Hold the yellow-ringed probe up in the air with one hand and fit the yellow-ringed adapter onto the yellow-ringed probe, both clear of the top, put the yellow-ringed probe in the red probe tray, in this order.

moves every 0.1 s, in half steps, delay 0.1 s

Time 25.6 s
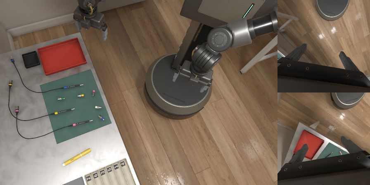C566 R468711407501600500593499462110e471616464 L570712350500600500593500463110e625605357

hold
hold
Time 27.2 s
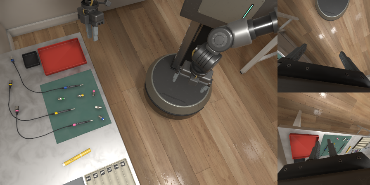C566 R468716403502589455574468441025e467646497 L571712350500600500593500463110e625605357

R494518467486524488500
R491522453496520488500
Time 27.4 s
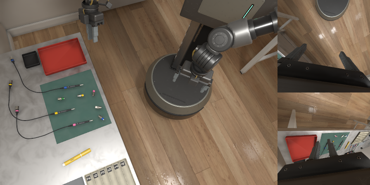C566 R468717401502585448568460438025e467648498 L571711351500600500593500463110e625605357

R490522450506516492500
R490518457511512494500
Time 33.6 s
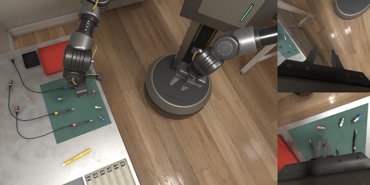C566 R461738349501600500538499407011e477654406 L557712349471596501591528470036e631610348

R532472496497406492500 L422494489507488551500
R533472494497404492500 L421494491509488551500
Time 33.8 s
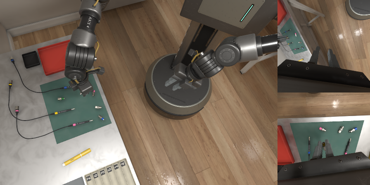C566 R465734348504600500569497427011e478649406 L548711348452587502585547475028e634617341

R532472496494406493500 L423494492511490552500
R535472495494404493500 L425494493511490552500
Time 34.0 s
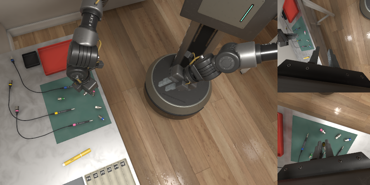C566 R467732348506600500584495446011e479647406 L542711347441581502579558479028e635620339

R533472494492404492500 L427492489511492552500
R535472495492404492500 L426490491511492552500
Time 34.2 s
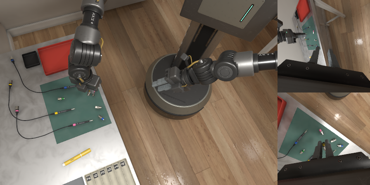C566 R470729347508600500596492475011e479645406 L535711346428570503568571484028e636627334

R533470494490404494500 L428492490513492553500e501604468
R533472494488404493500 L430492492513494551500e492608477
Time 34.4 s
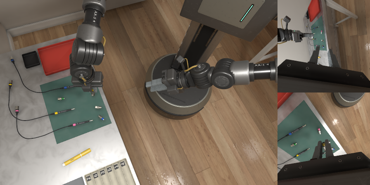C566 R474726347511599500598489515011e480640406 L526709345415553503552585489028e637641329

R533470494488406493500 L430494492511496546500e481612488
R535470495486406492500 L427496493509496541500e472606499
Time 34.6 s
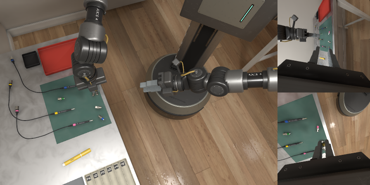C566 R477723346513599500588488546011e481637406 L519709344408538504538592494028e635652327

R535470495485404494500 L425502497507496529500
R532472496483404493500e506482502 L424506501505498519500
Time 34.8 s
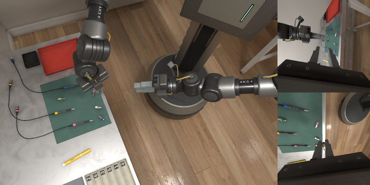C566 R481720345515599500569489571011e483634406 L512709343404527503527596498028e631660328

R530472495483410493500e506484502 L425510503
R529476497485418494500e504490502 L431512504500500504500
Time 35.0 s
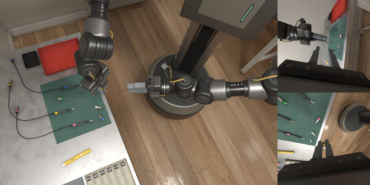C566 R484717345517598499543493590011e483633406 L505709343402522503522598499028e626665331

R523482497489438495500e503494499 L448510504
R516486498491458496500 L466506503
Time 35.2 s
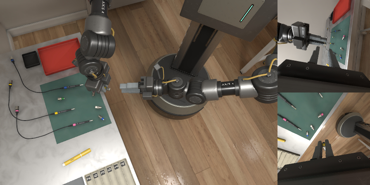C566 R486715345519598500518497598011e483632406 L498711343402521503521598499028e621668334

R507492499494478498500 L484504502
hold
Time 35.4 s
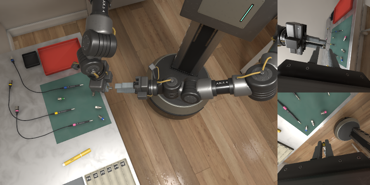C566 R488714344521598499506499600011e483632406 L496711343402521503521598499028e619668335

R500500500500498500500
L500498500
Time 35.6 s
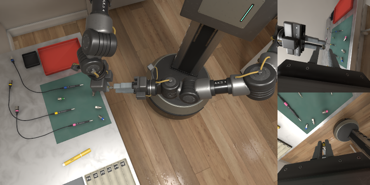C566 R488714344521598499504500600011e483631406 L495711344402521503521598499028e619669335

hold
R502498501
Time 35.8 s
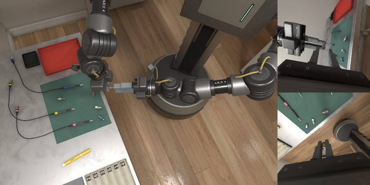C566 R488714344521598499503500600011e483632406 L495711344402521503521598499028e619668335

hold
L497500501
